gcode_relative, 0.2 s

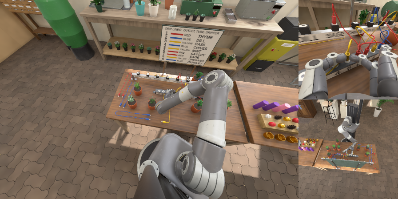R 570 285 66, 94 -6 -33, -4 -100 5, 6, tips 0 -17 158, 30 103 173, 0 12 161, -30 95 176. Base. Head 35 61. Camera -7 194 858, 40 28 -87, 57 -82 0

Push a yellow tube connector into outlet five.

G91 G1 X0.1 Y0.1 Z-7.5 A0.0 B0.0 C0.0 S0.0
